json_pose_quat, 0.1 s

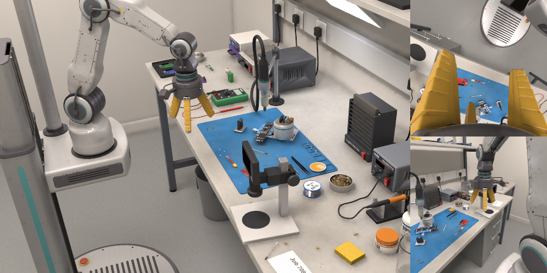R 356 -185 219, -1 0 -100, -62 78 1, 101. Camera 61 -1503 937, 21 84 -50, 95 -29 -8
{"arm": {"position": [0.356, -0.185, 0.219], "rotation": [0.002, 0.330, -0.944, -0.003], "gripper": 0.101}}

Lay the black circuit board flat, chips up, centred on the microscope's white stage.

{"arm": {"position": [0.395, -0.169, 0.195], "rotation": [0.001, 0.462, -0.887, 0.002]}}
